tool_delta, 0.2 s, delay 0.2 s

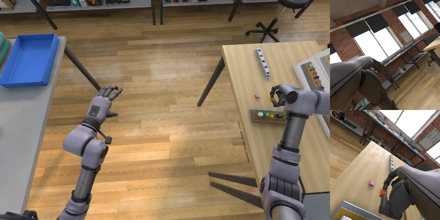R 516 622 296, 1 100 0, 18 -1 98, 6, tips 15 30 109, 22 56 110, 5 45 63, -12 42 56, -28 40 51. L -212 575 260, 22 77 59, -20 63 -75, 96, tips 15 12 123, 26 -105 124, 5 -106 125, -16 -106 122, -40 -102 103. Base. Camera 683, 0 93 36, 100 0 0

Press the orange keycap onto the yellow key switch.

R483438512501501509494t501509496i499491494m500500500r500500500l500500500 L500500500500500500500t500500500i500500500m500500500 B500500500
